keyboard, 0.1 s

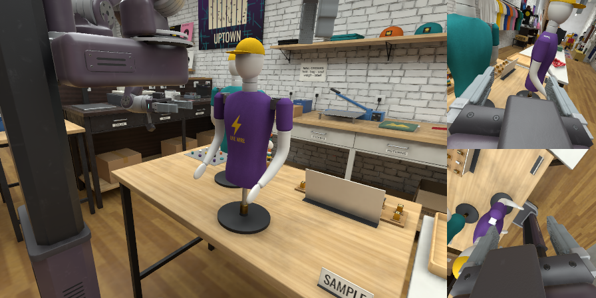R 172 -76 498, -1 100 1, -1 1 -100, 88. L -147 114 855, 93 0 -36, -36 -1 -93, 94. Base. Camera 441, 0 30 95, 100 -2 0

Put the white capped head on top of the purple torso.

-
